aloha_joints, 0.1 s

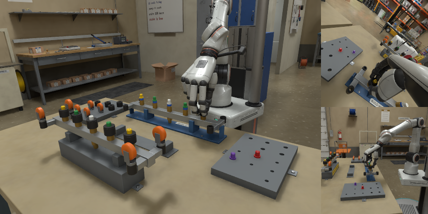R joints -35 -9 124 -31 37 24, 484 274 106, 0 0 -100, 96 29 0, 23, tips 21 45 176, 34 89 178, 9 90 178, -14 61 79, -31 59 72. Torso joints 403. Base. Camera 1085 815 402, -56 -76 -33, -79 61 -5
[-0.617, -0.165, 2.156, -0.535, 0.652, 0.413, 0.17, 0.021, 0.045, 0.176, 0.034, 0.089, 0.178, 0.009, 0.090, 0.178, -0.014, 0.061, 0.079, -0.031, 0.059, 0.072, 0.403, 0.000, 0.000, 0.000]

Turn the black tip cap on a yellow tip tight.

[-0.687, -0.139, 2.131, -0.773, 0.786, 0.757, 0.06, 0.023, 0.057, 0.173, 0.032, 0.083, 0.177, 0.008, 0.084, 0.175, -0.014, 0.061, 0.079, -0.030, 0.059, 0.073, 0.404, 0.000, 0.000, 0.000]
